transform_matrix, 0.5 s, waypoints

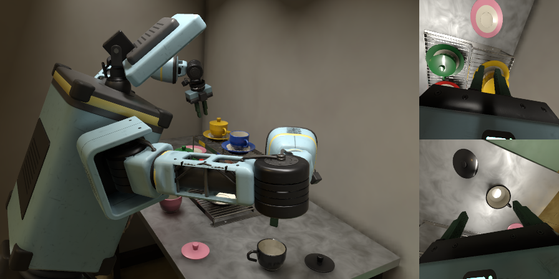R 449 -308 161, 0 -1 -100, -86 -51 0, 100. L 590 424 250, 25 10 -96, 97 1 26, 23. Base. Camera -167 -974 666, 47 82 -32, 87 -49 3
right matrix: 0.511 -0.860 0.004 0.449 -0.860 -0.511 -0.008 -0.308 0.009 0.001 -1.000 0.161; gripper: 0.100
left matrix: -0.032 0.967 0.254 0.590 0.995 0.007 0.098 0.424 0.093 0.255 -0.962 0.250; gripper: 0.023
base: 0.000 0.000 0.000

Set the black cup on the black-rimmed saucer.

right matrix: 0.332 -0.943 0.003 0.420 -0.943 -0.332 -0.008 -0.314 0.009 0.000 -1.000 0.112
left matrix: -0.269 0.818 0.509 0.535 0.961 0.188 0.205 0.491 0.072 0.544 -0.836 0.197
